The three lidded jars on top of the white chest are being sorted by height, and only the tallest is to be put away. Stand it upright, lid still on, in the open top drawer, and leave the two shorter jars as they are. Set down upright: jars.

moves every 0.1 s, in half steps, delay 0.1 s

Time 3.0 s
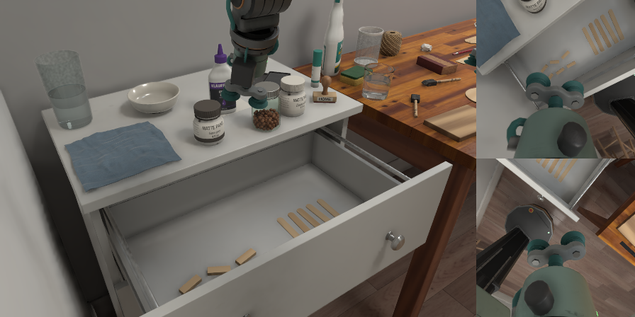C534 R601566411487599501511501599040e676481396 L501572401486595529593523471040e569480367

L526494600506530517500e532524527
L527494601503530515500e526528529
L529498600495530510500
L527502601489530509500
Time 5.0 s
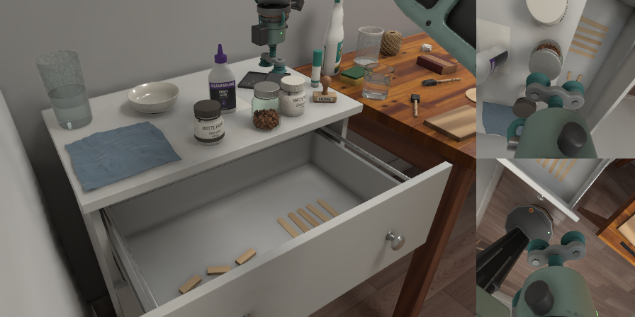C534 R601567411487599501511501599040e676481396 L515584455500600500557500418000e545516385

L506548498e512518511
L504546500
L502536499
L500526500
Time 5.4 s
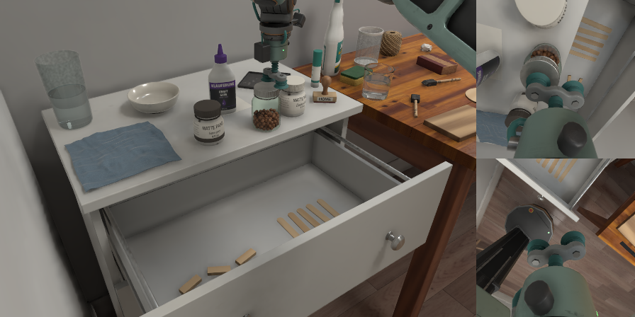C534 R601567411487599501511501599040e676481396 L516593455500600500557500418000e546520387

L500518500
L500512500
L502506499
hold
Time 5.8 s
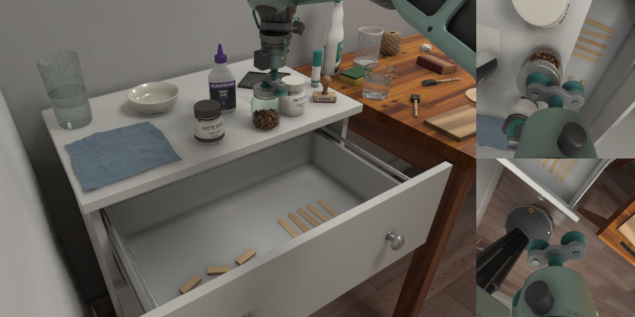C534 R602566411487599501511501599040e676481396 L516595455499600501557502418000e548521387

hold
hold
L502490496
L506472491
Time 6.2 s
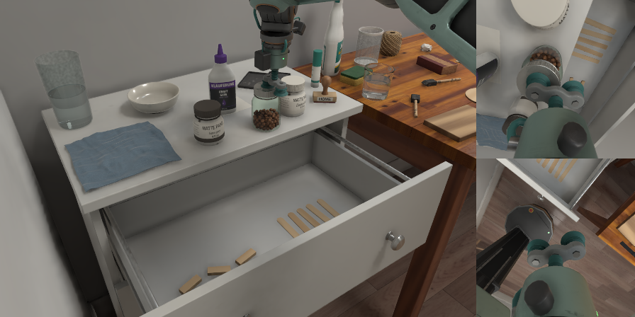C534 R601567411487599501511501599040e676481396 L516595455499600501557502418000e548520387

L514456474
L523450452495500496500
L531458423
L531474401493502497500e586434485
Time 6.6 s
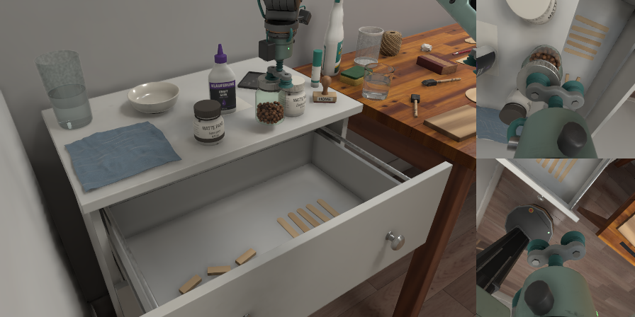C534 R601567411487599501511501599040e676481396 L520586446499600502557502418000e558506385

L520502394
L506528399
L488560415
L477582434
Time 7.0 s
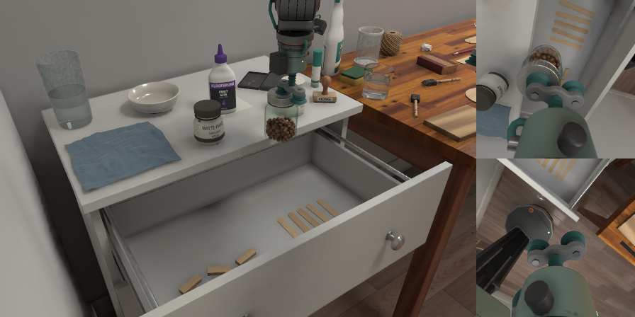C534 R602566411487599501511501599040e676481396 L522591425499600501557502418000e572501384

L476600456e484554527
L480604473e478564529
L486610483e472570527
L488610489e469574525
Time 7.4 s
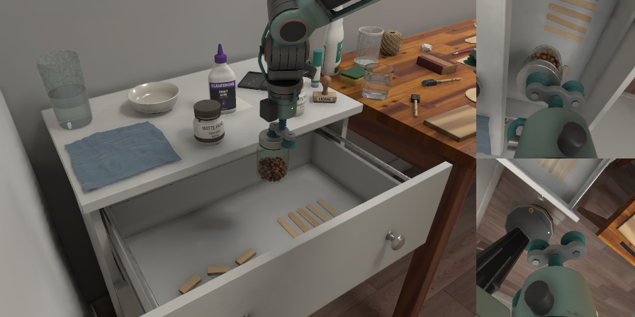C534 R601567411487599501511501599040e676481396 L518613418500600500557500418000e569513389

L491610494e469578522
L495608496e470576517
L498602497e473574513
L499592498e475570509
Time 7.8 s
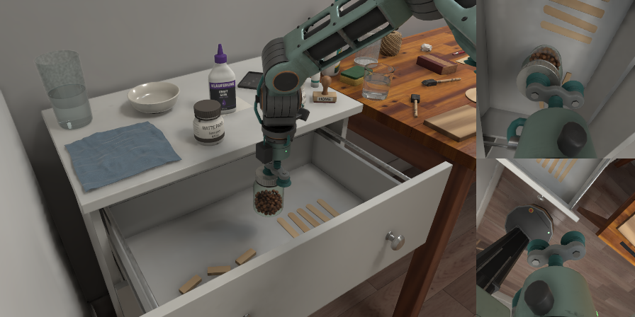C534 R601567411487599501511501599040e676481396 L516636417500600500557500418000e564529393

L500574500
L502560499
L502540499
L502524499
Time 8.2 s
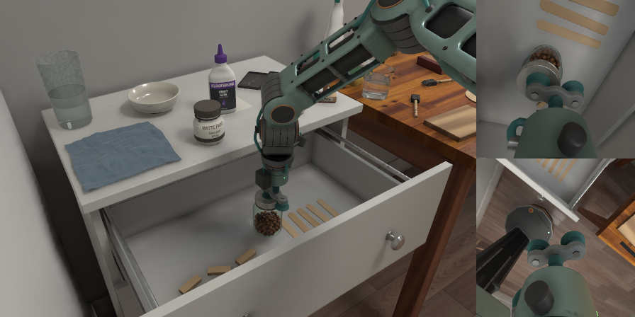C534 R601566411487599501511501599040e676481396 L516649418499600500557501418000e561539394

L502510499
L502502499495500496500
hold
hold
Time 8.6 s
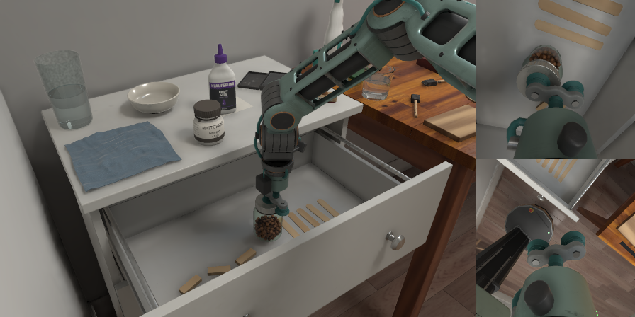C534 R601566411487599501511501599040e676481396 L516651418500600500557500418000e560540394

L499500498
L499504498
L500508500495500496500
L502510499
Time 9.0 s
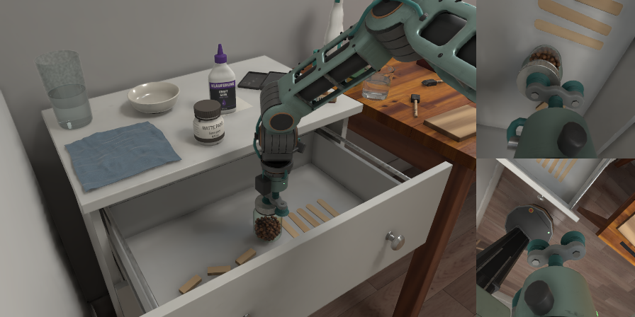C534 R601566411487599501511501599040e676481396 L516652418500600499557499418000e559541394

L502510499
L500510500
L500510500
L502510499
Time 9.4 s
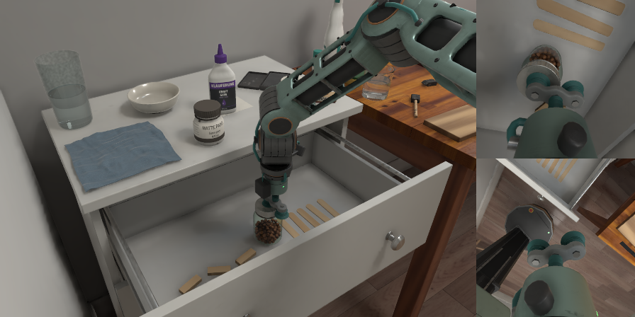C534 R601566411487599501511501599040e676481396 L516654418501600499557499418000e559543394

L502510499
L500510500
L502498499
hold
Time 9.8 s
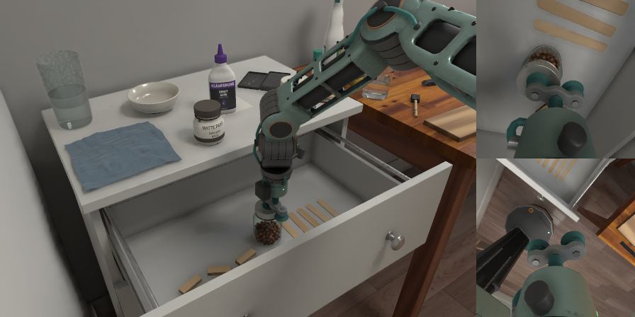C534 R602566411487599501511500599040e676481396 L516655417500600500557500418000e559544394

hold
hold
hold
hold
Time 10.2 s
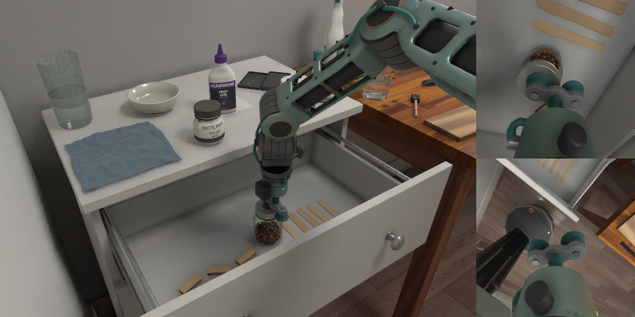C534 R601567411487599501511501599040e676481396 L516655418501600499557499418000e558544394

hold
L499500498500500500530
hold
hold
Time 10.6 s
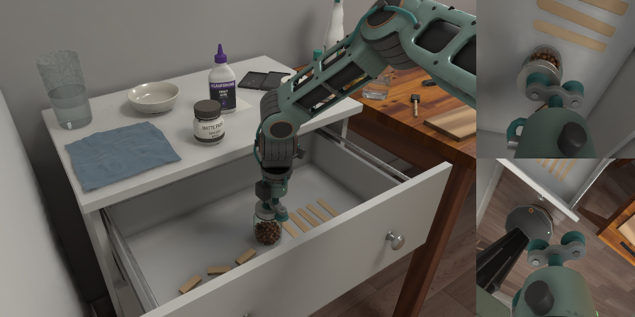C534 R601567411487599501511501599040e676481396 L516655417500600501557501418000e559544394

hold
hold
hold
hold
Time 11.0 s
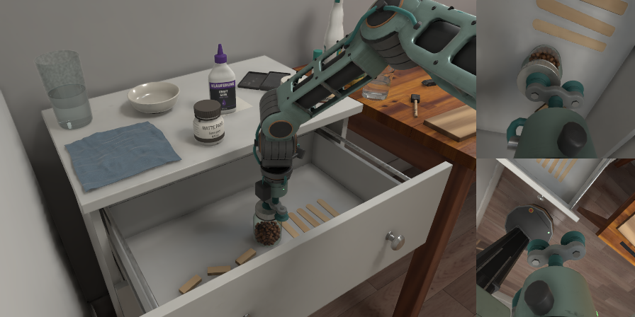C534 R601567411487599501511501599040e676481396 L516655417501600499557499418040e558544394

L500498500
L500496500
L500488500
L502478499
L502462499504500502500
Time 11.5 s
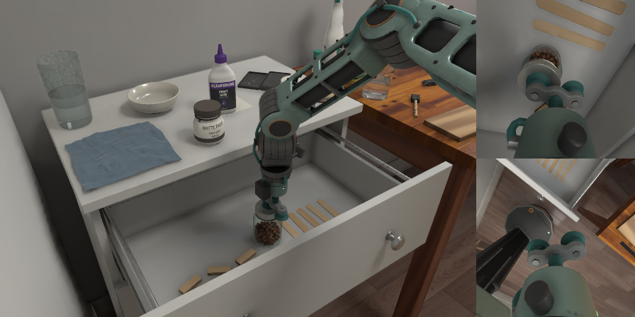C534 R601567411487599501511501599040e676481396 L516653417501600499557499418040e559542394

L502448499508500505500
L502430496515500509500
L503420493525500513500
L503414491530500517500e539412487
